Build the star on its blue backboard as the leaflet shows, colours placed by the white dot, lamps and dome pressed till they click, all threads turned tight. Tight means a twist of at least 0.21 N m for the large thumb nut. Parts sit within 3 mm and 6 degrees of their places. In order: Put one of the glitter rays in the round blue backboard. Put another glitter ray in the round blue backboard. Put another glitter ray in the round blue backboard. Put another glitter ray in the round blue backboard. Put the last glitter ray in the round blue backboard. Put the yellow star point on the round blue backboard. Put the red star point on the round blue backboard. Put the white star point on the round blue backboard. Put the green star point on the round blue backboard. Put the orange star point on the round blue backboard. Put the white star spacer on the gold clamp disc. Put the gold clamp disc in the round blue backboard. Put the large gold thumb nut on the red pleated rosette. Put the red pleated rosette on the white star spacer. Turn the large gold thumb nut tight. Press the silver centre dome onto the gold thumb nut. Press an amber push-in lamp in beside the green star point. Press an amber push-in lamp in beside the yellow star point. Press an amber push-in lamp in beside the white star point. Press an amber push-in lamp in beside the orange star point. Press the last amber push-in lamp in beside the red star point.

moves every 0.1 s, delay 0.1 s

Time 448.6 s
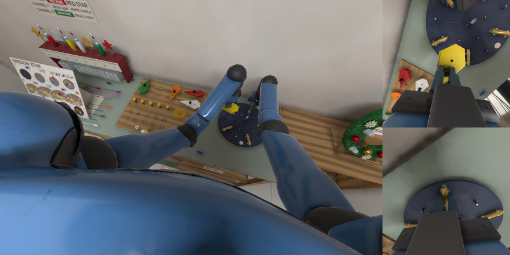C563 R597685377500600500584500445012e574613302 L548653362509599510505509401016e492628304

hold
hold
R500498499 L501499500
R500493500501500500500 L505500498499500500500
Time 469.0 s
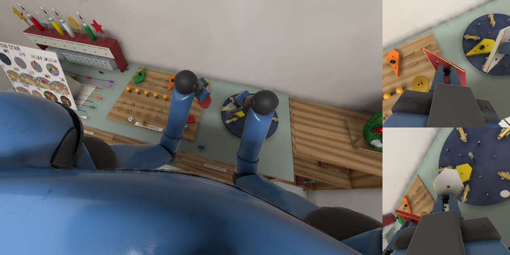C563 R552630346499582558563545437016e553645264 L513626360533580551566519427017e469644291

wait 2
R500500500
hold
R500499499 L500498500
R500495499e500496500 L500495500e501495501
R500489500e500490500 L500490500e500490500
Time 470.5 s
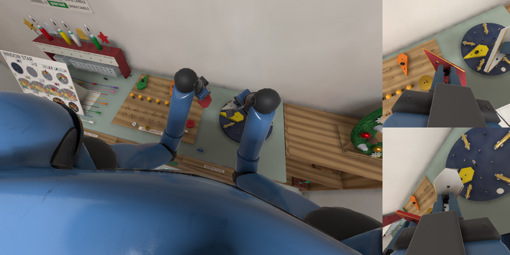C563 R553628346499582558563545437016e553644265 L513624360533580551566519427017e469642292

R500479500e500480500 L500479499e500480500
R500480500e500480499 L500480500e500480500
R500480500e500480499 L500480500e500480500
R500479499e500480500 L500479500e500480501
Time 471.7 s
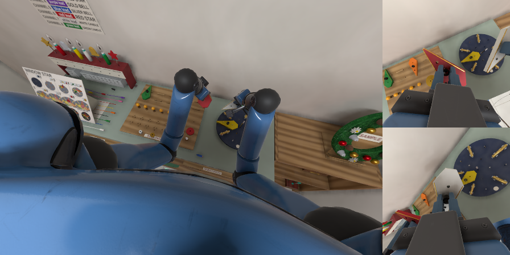C563 R553628347499582558563545437016e553645265 L513624360533580551566519427017e469643292

R500481500e500480499 L500481500e500480500
R500483500e500481497 L500482499e499481498
R500486500e500482494 L500486499e497482495
R499490500e500488496 L500491500e497488496
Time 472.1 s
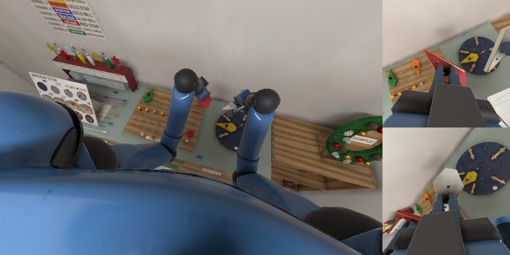C563 R553629346499582558563545437016e553645265 L513624360533580551566519427017e469643292

L500496500
hold
hold
hold
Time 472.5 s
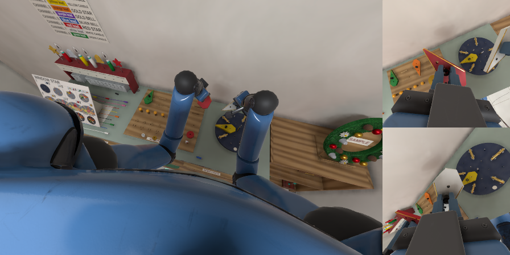C563 R553630347499582558563545437016e553645264 L513626360533580551566519427017e468644291

hold
hold
R500499499 B500495500
B500485500
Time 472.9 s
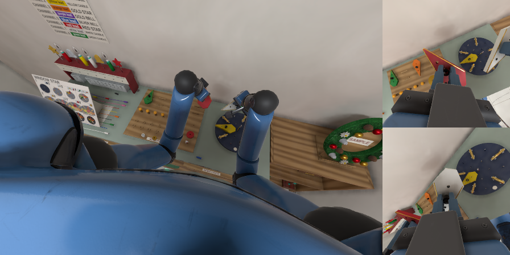C563 R552630347499582558563545437016e553645264 L513626360533580551566519427017e468644291

B500474500
L505499498 B500464500
B500456500
B500450500
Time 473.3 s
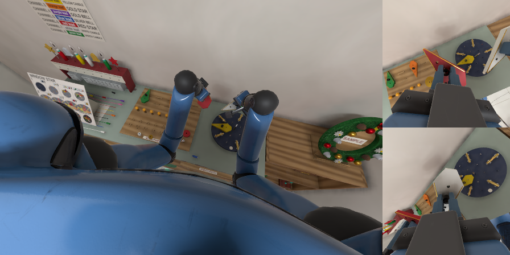C563 R553630346500582558563545437016e557645262 L514626360534579551566519427017e472644290

B500447500
B500447500
B499449500
B499453500
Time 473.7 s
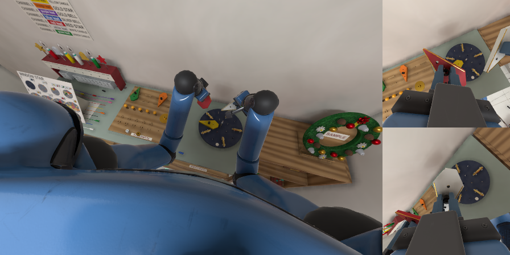C563 R552630347499581558563546437016e552645264 L513626360533580551566519427017e468644291

B500459500
B501468500
B500478500
B500489500
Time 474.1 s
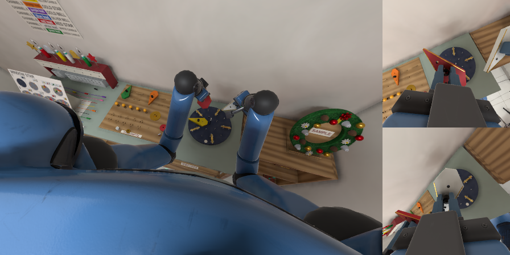C563 R552630347499581558562546437016e551645264 L513626360533580551566520427017e467644291

hold
hold
hold
hold
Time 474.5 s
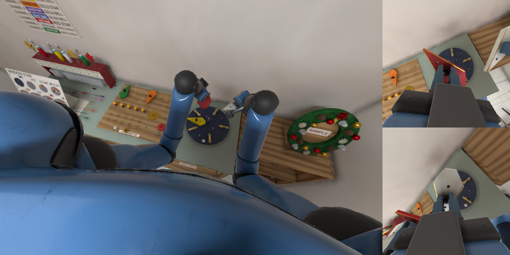C563 R553630346499582558563545437016e553645264 L513626360533580551566519427017e469644291

hold
hold
hold
hold
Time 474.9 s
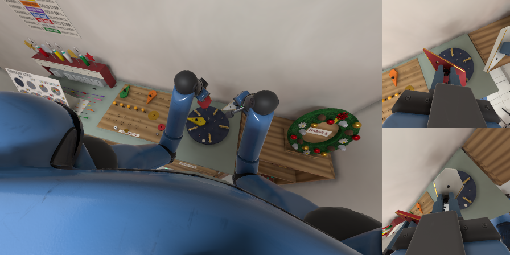C563 R552630347499582558563546437016e552645264 L513626360533580551566519427017e468644291

hold
R499500500 L499501500
R499505500498497498500 L502505502499500500500
R498512499496494496500 L504512506498500501500
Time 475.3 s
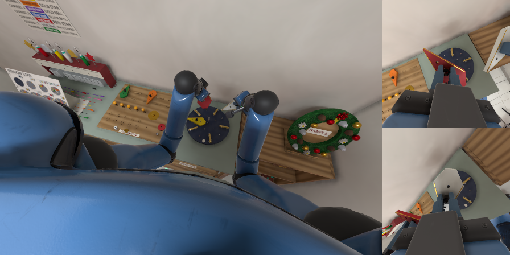C563 R553630346500582558563545437016e553645264 L513626360533579551566519427017e469644291

R496520499494491494500 L506524513495500502500
R494527500492488493500 L508535518493500503500
R492529500491486492500 L509542522492500503500
R492529500490486492500 L510545523492500503500
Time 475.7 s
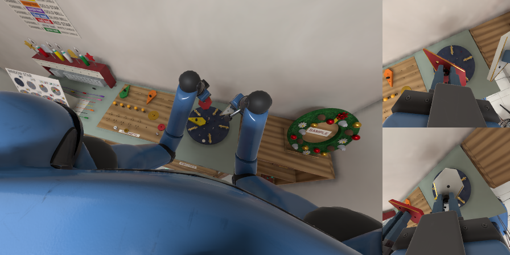C563 R551639347499586550574534442016e552646262 L516636365531584545565516426017e468644291

R493529499490486493500 L511547523491500503500
R494528499490486494500 L511547523491500504500
R494529499490486495500 L511546524492500504500
R494528499490485495500 L511546523492501503500
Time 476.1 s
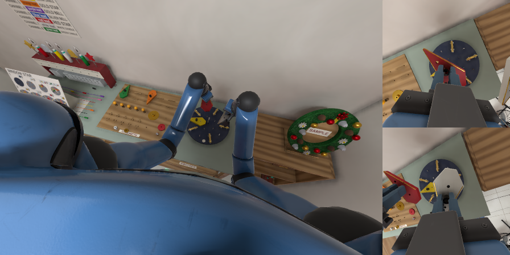C563 R548652346500593536588517456016e551646262 L521657375526591533564509424017e470642296

R493528499490485496500 L511547523491501503500
R493528499489486496500 L510547522492500503500
R493528499489485497500 L508548518494500503500
R493527499490485498500 L506550512496500502500
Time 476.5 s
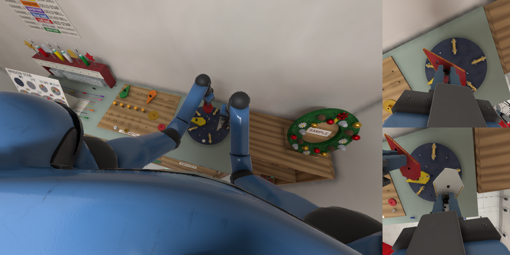C563 R545665346500598520597505476016e550645264 L525678386521596520564502423017e474635305

R493527499490485498500 L503548506498500501500
R494526498491485498500 L501543501
R495520498493488499500 L500532499
R496514499495492500500 L500519500
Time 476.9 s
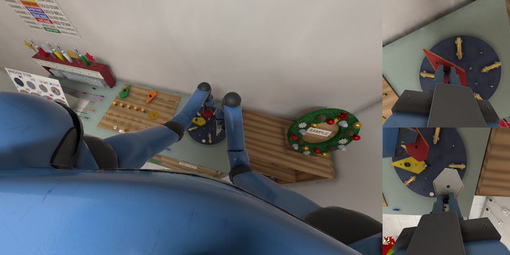C563 R542677346500600505600500499016e549644267 L527699389519597515564500423017e477631311

R498507499 L500508500
hold
R500499500500500500500
hold
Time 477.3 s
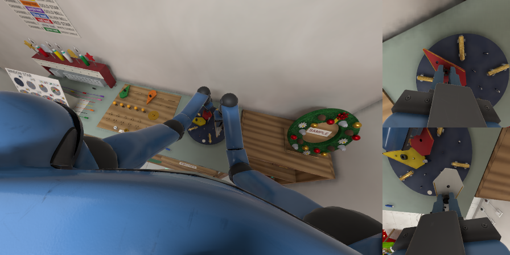C563 R541681345500600500600500506016e549643268 L527705389519597516564500423017e478630312

hold
hold
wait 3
R500500500500491500500 L501503500500501500500
R500500500500481500500 L502505500
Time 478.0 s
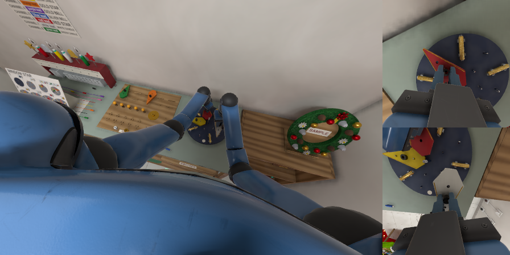C563 R541681345500600500600500506016e549643269 L527705389519597516564500423017e478630312

R500499500500471500500 L502506500500501500500
R500499500500464500500 L502507500
R500500500500460500500 L501508500
R500500499500461500500 L500510499
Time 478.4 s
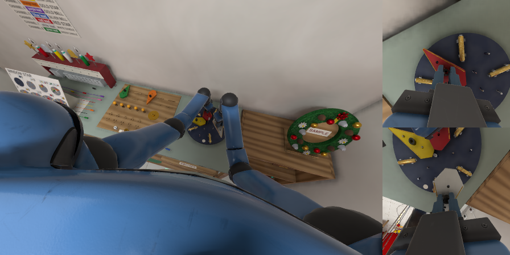C563 R541681346500600500589500546016e549643269 L528708389520597516562500422017e479628313

R500499499500468500500 L500509500
R499499500500477500500 L500507500
R499500500500488500500 L500503500
R500500500
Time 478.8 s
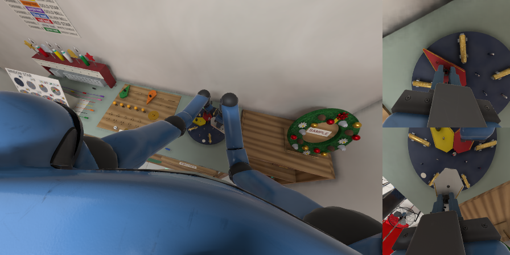C563 R541681346500600500557500582016e549643269 L528712389520597516563500422017e480626315

L499501499500500500500
hold
hold
R501505503 L499501500500500500511
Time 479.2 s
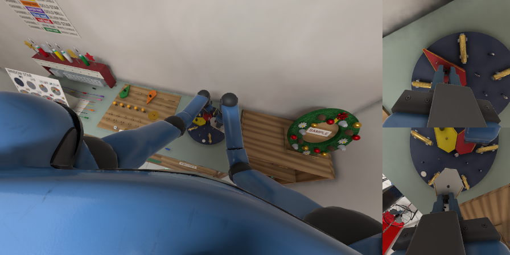C563 R541681346500600500554500584016e549643269 L528712389520597516563500422017e479627315

R502512507 L499500500
R503523510 L500495500
R503534512501499500500 L500486500500500500522
R502540507 L500472500
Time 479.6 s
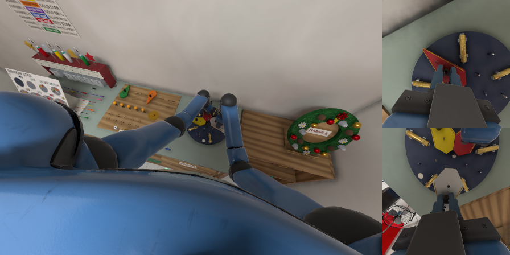C563 R541687348500600499554501584016e549642270 L528711389520597516563500422026e479627314

R501540502501500500500 L499463498
R500530499 L495463493497500503500
R500518499 L488470486494499507500
R500508500 L481480478492498510500
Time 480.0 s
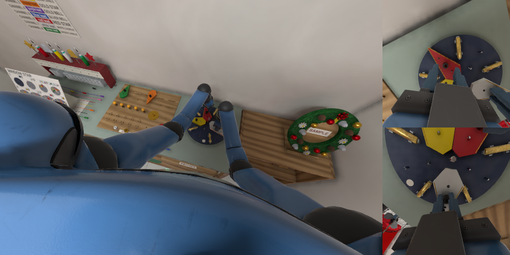C563 R542703350500600500554500584016e549642271 L527697388519597514563500422039e477631310

R500503500 L477490473490498512500
L481496478491499510500
L487499485494500507500
L493500492497500504500
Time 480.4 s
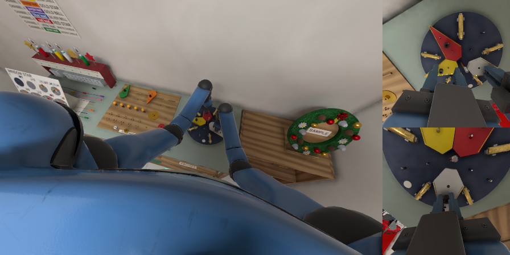C563 R542706350500600500554500584016e549642271 L519691378504600503565500424039e476633308

hold
hold
hold
R499503500
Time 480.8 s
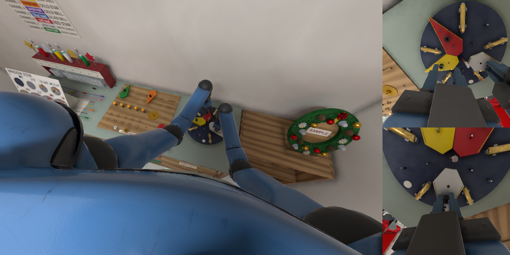C563 R542706350500600500554500584016e549642271 L517691376500600500565500424039e476633307

R499507500500500501500
R499510500
R500511500
R500511499
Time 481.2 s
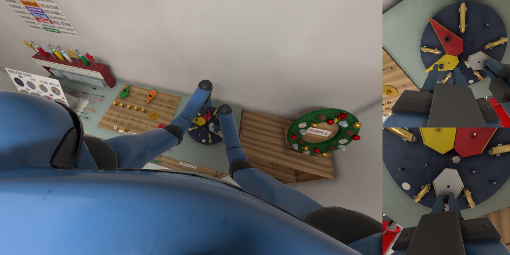C563 R542709350499600500554500584016e549642271 L517691377500600500565500424039e476633307

R500510500
R500506500
hold
hold
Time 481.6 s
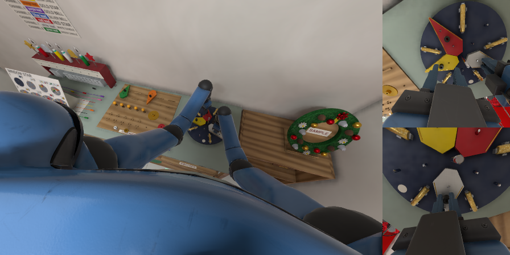C563 R542713350499600500554500584016e549642271 L517691377500600500565500424039e476633307

R500500499500500500511
hold
hold
R500500500
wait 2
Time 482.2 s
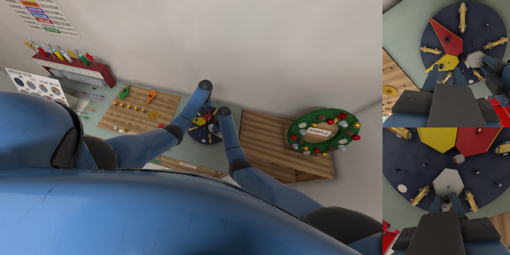C563 R542713350499600500554500584027e549642271 L517691377500600500565500424039e476633307

R500499500
R500494500
R500486500500500500511 L499500499
R500474500 L497500495500499500500
R501465499500501500500 L495500489500497500500
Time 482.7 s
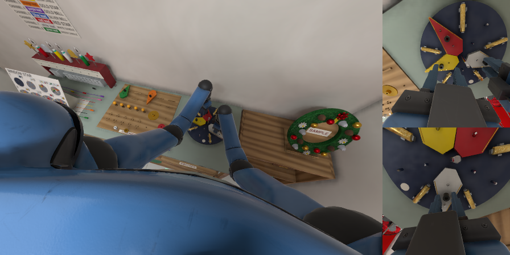C563 R542708350499600500554500584027e549642271 L516691376500600500565500424039e476633307

R503464498500504500500 L491499479500495500500
R506468496499508500500 L487499471500493500500
R509478494499513500500 L485500468499493500500
R512488494500516500500 L486500469499493500500
